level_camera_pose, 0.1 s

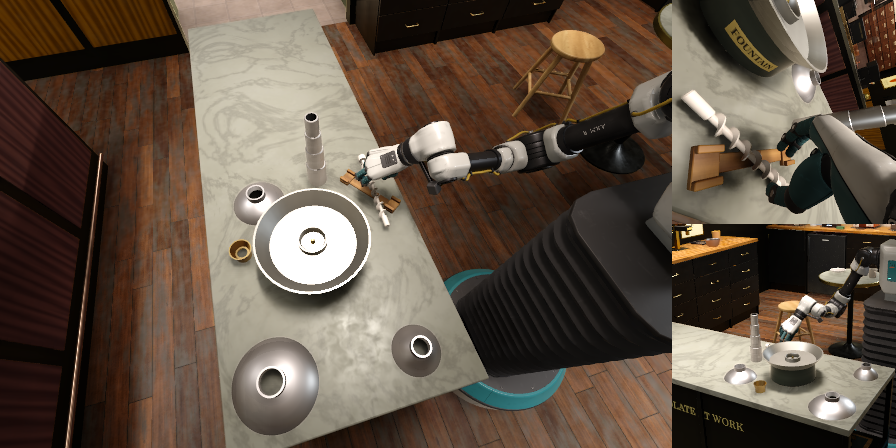R 101 698 540, -9 92 38, -97 0 -22, 43, tips 15 18 124, 24 76 125, 6 76 125, -10 40 66, -22 39 60. Base. Camera 1537, -1 87 49, 100 1 0
R525675385491592538403500478043t500500500i500500500m500500500r500500500l500500500 B500500500

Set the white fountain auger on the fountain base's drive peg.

R525681385491592538403500478035t500504500i500496500m500496500l501500500
